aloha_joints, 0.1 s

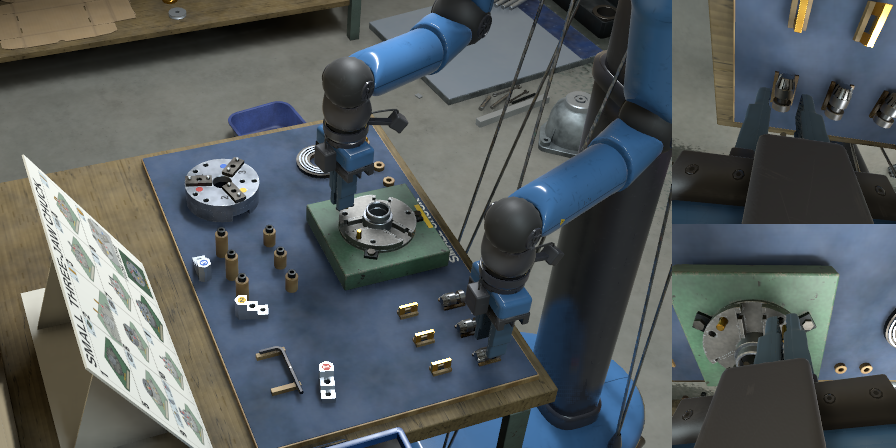R joints -32 4 99 0 -103 21, 400 -15 95, 0 0 -100, 20 -98 0, 7. L joints 23 -21 115 0 -94 -23, 288 304 51, 0 0 -100, 0 -100 0, 28. Torso joints 828. Base. Camera 933 1249 1250, -29 -69 -66, -93 35 4
[0.403, -0.364, 2.003, 0.002, -1.637, -0.404, 0.29, -0.560, 0.064, 1.735, 0.000, -1.802, 0.362, 0.07, 0.828, 0.000, 0.000, 0.000]

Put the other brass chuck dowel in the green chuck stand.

[0.403, -0.365, 2.004, 0.003, -1.636, -0.404, 0.29, -0.564, 0.076, 1.713, 0.002, -1.787, 0.366, 0.00, 0.828, 0.000, 0.000, 0.000]
